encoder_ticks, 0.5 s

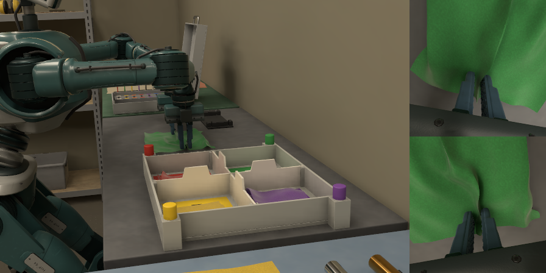R joints 92 13 -100 94 91 -80 -10, 423 11 13, 1 1 -100, 100 1 1, 12. L joints 95 49 -103 112 89 -80 -26, 418 195 13, 0 0 -100, -100 -1 0, 11. Torso joints 306. Base. Camera 232 -1376 401, 17 95 -25, 98 -19 -4
3096,2199,913,3122,3086,1140,1937,12,3126,2603,870,3325,3064,1140,1750,11,306,0,0,2048

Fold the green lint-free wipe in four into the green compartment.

3090,2202,911,3124,3082,1146,1937,7,3122,2605,868,3323,3063,1144,1747,7,306,0,0,2048
